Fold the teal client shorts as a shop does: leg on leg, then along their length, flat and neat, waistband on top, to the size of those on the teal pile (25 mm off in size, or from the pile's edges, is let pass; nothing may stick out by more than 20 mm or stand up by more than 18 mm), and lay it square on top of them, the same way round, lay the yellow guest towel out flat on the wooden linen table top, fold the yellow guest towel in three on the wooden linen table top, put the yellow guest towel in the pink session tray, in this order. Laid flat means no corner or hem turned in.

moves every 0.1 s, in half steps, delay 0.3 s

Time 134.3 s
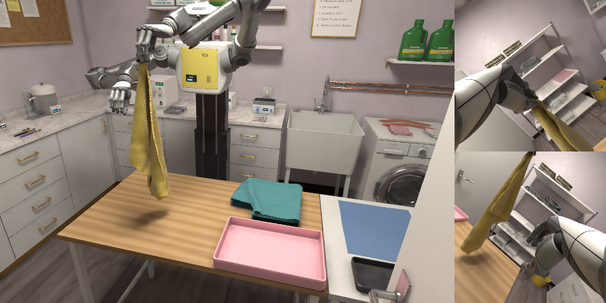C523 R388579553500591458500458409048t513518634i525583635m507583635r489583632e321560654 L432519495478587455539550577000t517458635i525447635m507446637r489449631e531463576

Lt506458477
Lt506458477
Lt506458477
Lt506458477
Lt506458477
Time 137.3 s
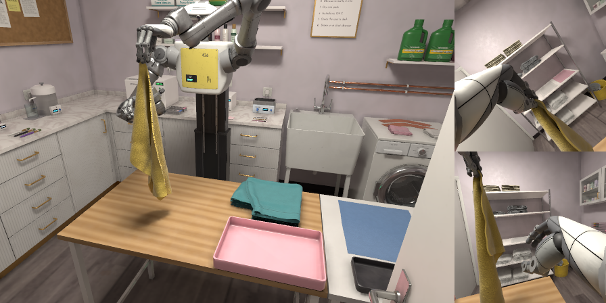C523 R409583539527552419432451446042t514521634i525580635m507581635r489581632e361610653 L432519495478587456539550577000t517458635i525447635m507446637r489449631e531463576

R527506489484514477500e566526496 Lt506458477
R527506489484514477500e562522493 Lt506458477
R527506487486514477500e565518492 Lt506458477
R525506486486514475500e554512486 Lt506458477
R525506488486514475500e535502478 Lt506458477
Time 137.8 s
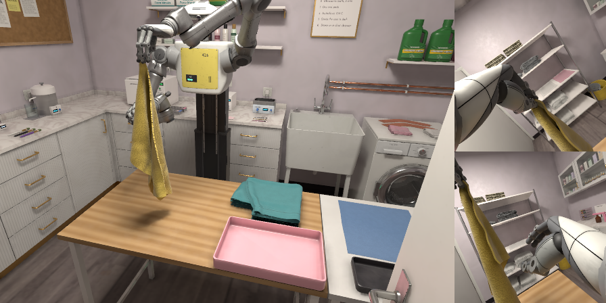C523 R415584535525535410416461461043t514521634i525580635m507581635r489581632e379618653 L432519495478587456539550577000t517458635i525447635m507446637r489449631e531463576

R527506489484514477500e531500475 Lt506458477
R527506487484514477500e543502477 Lt506458477
R525506486486514477500 Lt506458477
R525504488488512477500 Lt506458477
R522504490488512479500 Lt506458477
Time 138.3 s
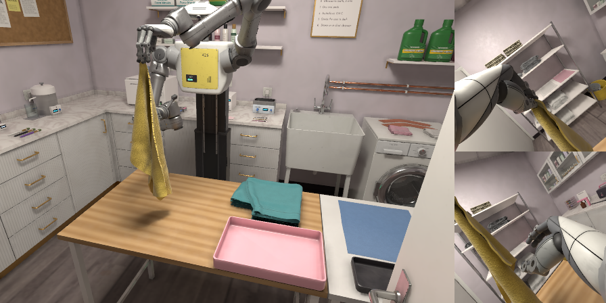C523 R421586532520520404406475476043t514521634i525580635m507581635r489581632e388620649 L432519494478587456539550577000t517458635i525447635m507446637r489449631e531463576

R520504491489512482500 Lt506458477
R518504491491510484500 Lt506458477
R516502493492508486500 Lt506458477
R511502496494506489500 Lt506458477
R509500498496504491500 Lt506458477
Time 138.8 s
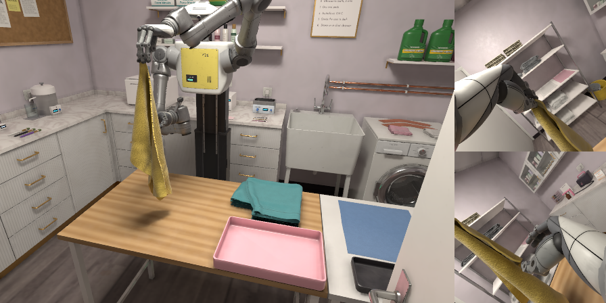C523 R427587528511506401401492489043t514521634i525580635m507581635r489581632e402621646 L432519494478587456539550577000t517458635i525447635m507446637r489449631e531463576

R506500499495504493500 Lt506458477
Lt506458477
Lt506458477
R500498502 Lt506458477
Lt506458477
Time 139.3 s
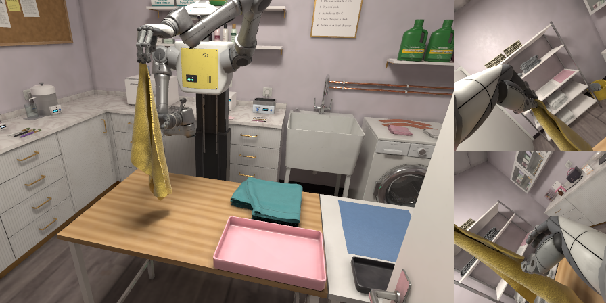C523 R430587526506500400400500494043t514521634i525580635m507581635r489581632e409620643 L432519494478587456539550577000t517458635i525447635m507446637r489449631e531463576

Lt506458477
Lt506458477
Lt506458477
R497496504 Lt506458477
Lt506458477
R497498504 Lt506458477
Lt506458477
Lt506458477
Rt500502500i500498500m500498500r500497500 Lt506458477
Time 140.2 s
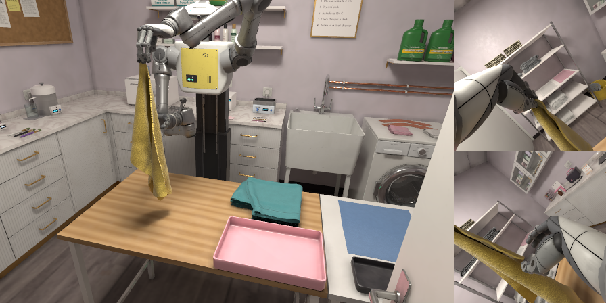C523 R429587526506500400400500494043t514521634i525580635m507581635r489581632e409620643 L432519494478587456539550577000t517458635i525447635m507446637r489449631e531463576

R498498498t500501500i500499500m500499500r500495500 Lt506458477
R496498491t501510499i499494499m500497499 Lt506458477
R495498483t500501500i500498500m500498500r500498500 Lt506458477
R494498477t500502500i500498500m500499500 Lt506458477
R495498475t500511498i500493499m500496499 Lt506458477
R493496474t500500501i500499500m500499500 Lt506458477
R493498474t500504500i500498500m500498500e493484472 Lt506458477
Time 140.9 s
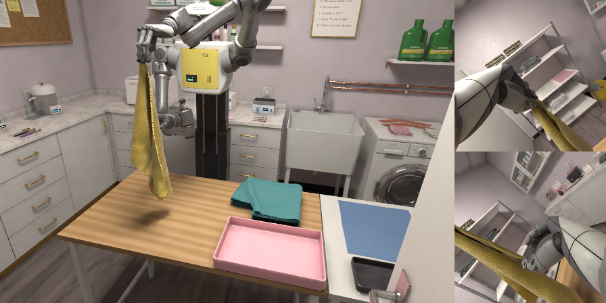C523 R429587522506500400400500494035t515526634i525576635m507578635r489577632e408619641 L432519494478587456539550577000t517458635i525447635m507446637r489449631e531463576

R493498474t499493501i500504501m500500501 Lt506458477
R493496474 Lt506458477
R494498477 Lt506458477
R495496483 Lt506458477
R496498489 Lt506458477
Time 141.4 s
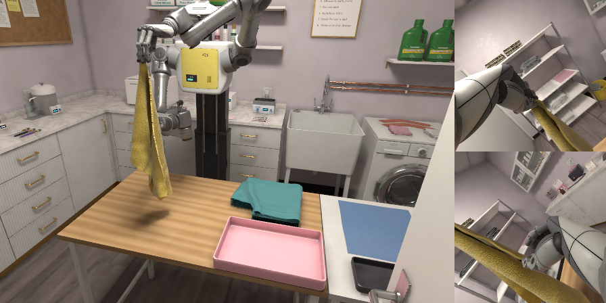C523 R427587514506500400400500494032t515527634i525575635m507576635r489577632e408616635 L432519494478587456539550577000t517458635i525447635m507446637r489449631e531463576

Lt506458477
Lt506458477
Lt506458477
Lt506458477
Lt506458477
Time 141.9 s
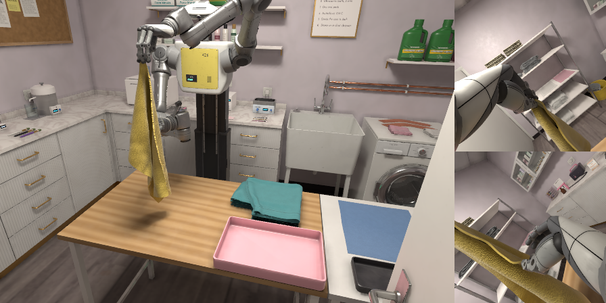C523 R426587511506500400400500494034t514525634i525576636m507576635r489577632e408614632 L432519494478587456539550577000t517458635i525447635m507446637r489449631e531463576

Lt506458477
R501498506 Lt506458477
R504498511498500498500 Lt506458477
R507498518e496502501 Lt506458477
R509498520e490500500 Lt506458477
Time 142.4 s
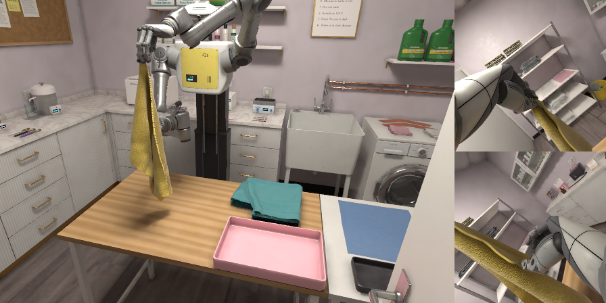C523 R426587511506500400400500494034t514525634i525576636m507576635r489577632e408614633 L432519494478587456539550577000t517458635i525447635m507446637r489449631e531463576

R510498520e490498498 Lt506458477
R513498519e491498496 Lt506458477
R513500517e494498497 Lt506458477
R510498512e502500498 Lt506458477
R507498507 Lt506458477
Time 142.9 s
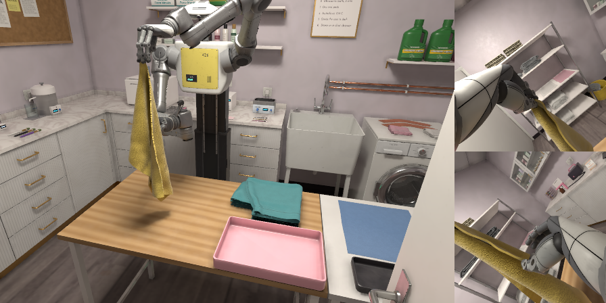C523 R429587516506500400400501494034t514525634i525576636m507576635r489577632e406615633 L432519494478587456539550577000t517458635i525447635m507446637r489449631e531463576

Lt506458477
Lt506458477
Lt506458477
Lt506458477
Lt506458477
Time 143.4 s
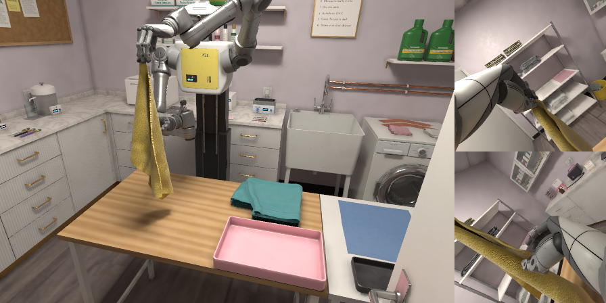C523 R431587517506500400400501494034t514525634i525576636m507576635r489577632e407615634 L432519494478587456539550577000t517458635i525447635m507446637r489449631e531463576

R498498500 Lt506458477
R497498495 Lt506458477
R496496491 Lt506458477
R494496487 Lt506458477
R493496484 Lt506458477
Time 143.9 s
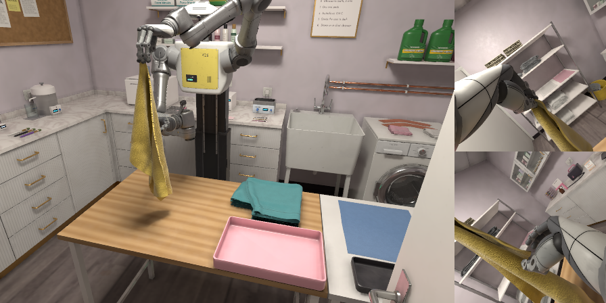C523 R431587516506500400400501494034t514525634i525576636m507576635r489577632e407615633 L432519494478587456539550577000t517458635i525447635m507446637r489449631e531463576

R493498482500500502500 Lt506458477
R493498484 Lt506458477
R494498489 Lt506458477
R495496495 Lt506458477
Lt506458477
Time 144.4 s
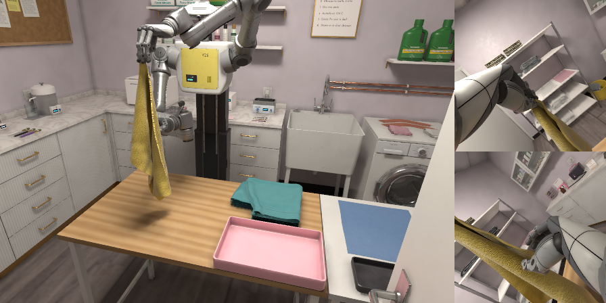C523 R429587511506499400400500494034t514525634i525576636m507576635r489577632e406613630 L432519494478587456539550577000t517458635i525447635m507446637r489449631e531463576

R500498502502500500500 Lt506458477
Lt506458477
R499498504 Lt506458477
Lt506458477
Lt506458477
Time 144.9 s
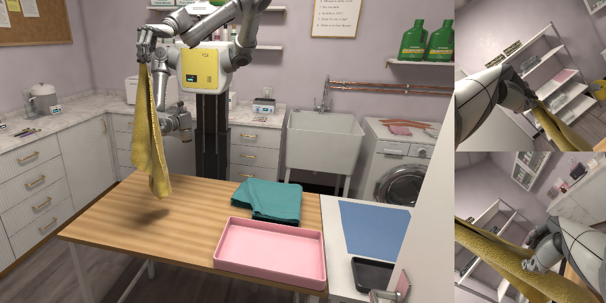C523 R429587510506500400400500494034t514525634i525576636m507576635r489577632e406613629 L432519494478587456539550577000t517458635i525447635m507446637r489449631e531463576

Lt506458477
Lt506458477
Lt506458477
Lt506458477
Lt506458477
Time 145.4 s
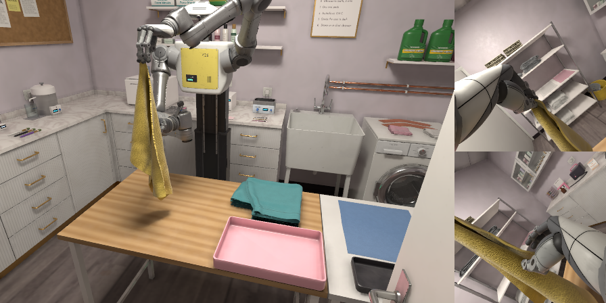C523 R429587510506500400400500494034t514525634i525576636m507576635r489577632e406613629 L432519494478587456539550577000t517458635i525447635m507446637r489449631e531463576

Lt506458477
Lt506458477
Rt501503500i500496500m500496500r500496500 Lt506458477
R497498504t501505500i500494500m500495500r500494500 Lt506458477
R497498506t501505500i500494500m500494500 Lt506458477
R497498506t501504500i500494500m500494500r500494500 Lt506458477
R497498506t501504500i500494500m500494500r500494500 Lt506458477
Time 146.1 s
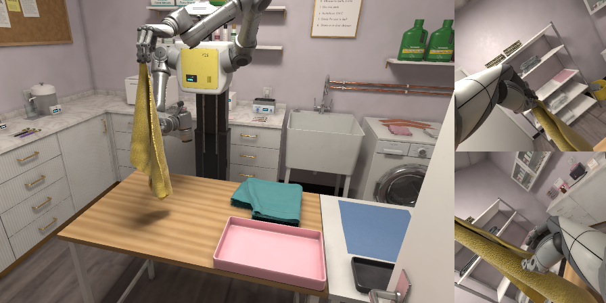C523 R429587510506500400400500494031t515526634i525574636m507574636r489575632e406613629 L432519494478587456539550577000t517458635i525447635m507446637r489449631e531463576

R497498506i500494500m500494500r500494500 Lt506458477
R497498506t501503501i500494500m500494500r500494500 Lt506458477
R497496506t501504501i500494500m500494500r500494500 Lt506458477
Rt501504500i500494500m500494500r500494500 Lt506458477
R497498504t501506500i500493500m500494500r500494500 Lt506458477
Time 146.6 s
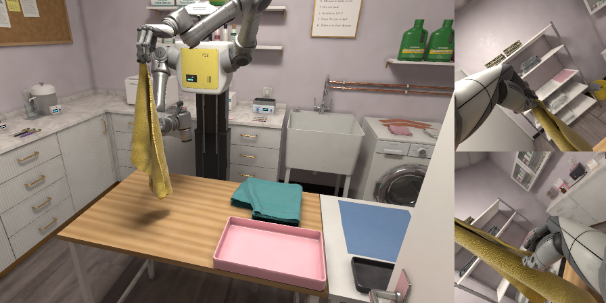C523 R428587511506500400400500494015t516533634i525564636m507564636r489565632e406613630 L432519494478587456539550577000t517458635i525447635m507446637r489449631e531463576

Rt501506499i500493499m500494499r500494500 Lt506458477
Rt501506500i500493499m500494500r500494500 Lt506458477
Rt501506500m500495500r500494499 Lt506458477
Rt501507500 Lt506458477
Rt502517494i497490496m499493496 Lt506458477
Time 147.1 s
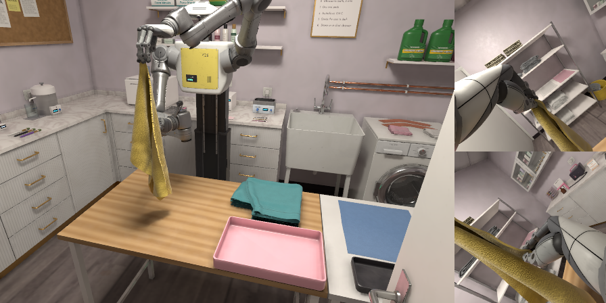C523 R428587511506500400400500494001t517539635i525555636m507556636r489556632e406613630 L432519494478587456539550577000t517458635i525447635m507446637r489449631e531463576

Rt504533486i495482492m499489494 Lt506458477
Rt507546475i492476487m498485491 Lt506458477
Rt506546476 Lt506458477
Rt506545476i494476487 Lt506458477
Rt506544477i493477488m497486492 Lt506458477
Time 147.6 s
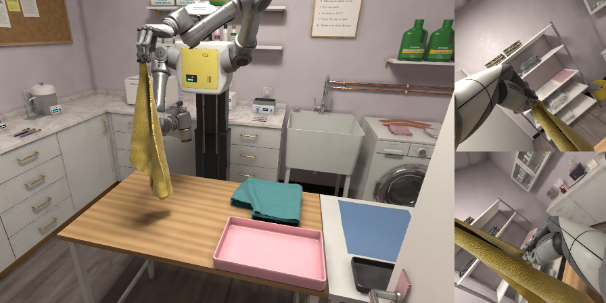C523 R428587511506500400400500494000t517539635i524553635m508553636r489551631e406613630 L432519494478587456539550577000t517458635i525447635m507446637r489449631e531463576

Rt506543477 Lt506458477
Rt506543477 Lt506458477
Rt506543477 Lt506458477
Rt506543477 Lt506458477
Rt506543477 Lt506458477
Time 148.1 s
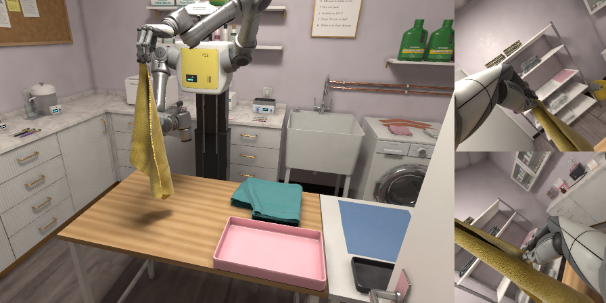C523 R428587511506500400400500494000t517541635i525553635m506552636r489551631e406613630 L432519494478587456539550577000t517458635i525447635m507446637r489449631e531463576

Rt506543477 Lt506458477
Rt506543477 Lt506458477
Rt506543477 Lt506458477
Rt506543477 Lt506458477
Rt506543477 Lt506458477
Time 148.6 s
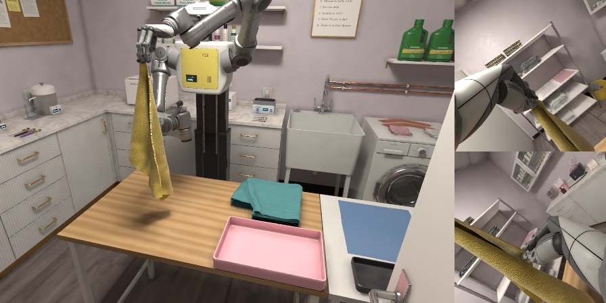C523 R428587511506500400400500494000t517541635i525553635m506552636r489551631e406613630 L432519494478587456539550577000t517458635i525447635m507446637r489449631e531463576

Rt506543477 Lt506458477
Rt506543477 Lt506458477
Rt506543477 Lt506458477
Rt506543477 Lt506458477
Rt506543477 Lt506458477
